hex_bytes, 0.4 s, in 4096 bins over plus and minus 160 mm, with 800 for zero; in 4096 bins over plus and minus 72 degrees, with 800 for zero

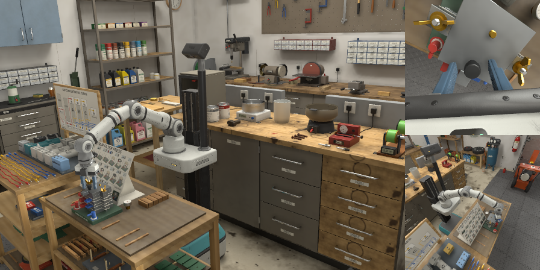R -622 785 1751, 0 100 1, 99 0 -17, 50. Base. Camera 954, -1 29 96, 100 5 0

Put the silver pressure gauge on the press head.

7FC7FA7B18008008007CB800800800
